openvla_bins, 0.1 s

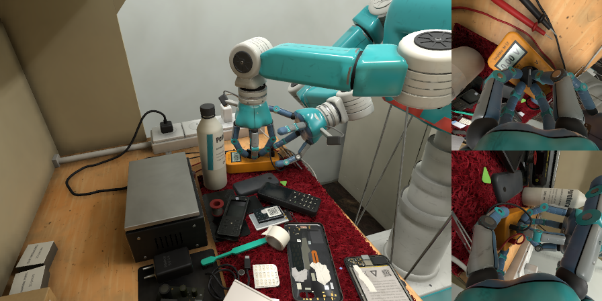R 105 -14 671, -89 45 0, -45 -87 19, 126, tips 0 -46 127, 98 0 106, 0 96 108, -58 0 123. L 65 3 678, 7 85 52, 0 -52 86, 17, tips 0 18 121, 19 0 124, 0 -12 122, -18 0 123. Camera 411, -7 -85 -52

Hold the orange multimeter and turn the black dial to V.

128 128 128 128 128 128 229 128 128 128 128 128 128 128 128 128 128 128 128 128 128 128 130 140 136 4 128 128 128 128 128 128 128 128 128 128 128 128
